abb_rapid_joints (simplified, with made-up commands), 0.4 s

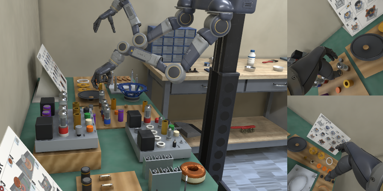R joints 11 63 23 89 -4 -116 -32, 541 -377 375, 0 0 -100, 100 0 0, 96, tips 15 -12 123, 21 106 124, 4 106 125, -13 107 122, -28 104 102. L joints -5 41 -35 69 0 -74 40, 600 1 127, 0 0 -100, -100 0 0, 42, tips 15 -18 124, 24 -75 125, 6 -75 125, -10 -40 66, -22 -39 60. Torso joints 694. Base. Camera 774 1481 595, -25 -91 -33, -97 25 6
T_ROB_R: MoveAbsJ [11.0,62.7,23.5,89.0,-4.5,-115.5,-31.9], v10, fine, tool0;
T_ROB_R: g_MoveTo 96.0;
T_ROB_R: Set_thumb [15.0,-12.0,123.1];
T_ROB_R: Set_index [21.1,105.6,124.2];
T_ROB_R: Set_middle [4.0,106.3,125.3];
T_ROB_R: Set_ring [-12.5,106.7,121.6];
T_ROB_R: Set_little [-28.1,104.4,102.2];
T_ROB_L: MoveAbsJ [-5.3,40.9,-35.4,69.2,-0.4,-74.1,39.6], v10, fine, tool0;
T_ROB_L: g_MoveTo 41.7;
T_ROB_L: Set_thumb [15.4,-18.2,124.1];
T_ROB_L: Set_index [24.0,-74.9,125.5];
T_ROB_L: Set_middle [5.9,-75.0,125.1];
T_ROB_L: Set_ring [-9.6,-40.3,65.7];
T_ROB_L: Set_little [-21.6,-38.7,59.6];
Set_torso [693.7];
Set_base [0.0,0.0,0.0];

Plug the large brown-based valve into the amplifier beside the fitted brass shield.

T_ROB_R: MoveAbsJ [11.0,62.6,23.5,89.0,-4.4,-115.5,-31.9], v10, fine, tool0;
T_ROB_R: Set_thumb [14.9,-12.0,123.1];
T_ROB_L: MoveAbsJ [-4.7,39.4,-37.4,66.0,-0.8,-69.5,41.3], v80, fine, tool0;
T_ROB_L: Set_thumb [15.4,-18.1,124.1];
T_ROB_L: Set_index [23.3,-75.1,124.7];
T_ROB_L: Set_little [-21.4,-38.7,59.7];
Set_base [0.1,0.0,0.0];
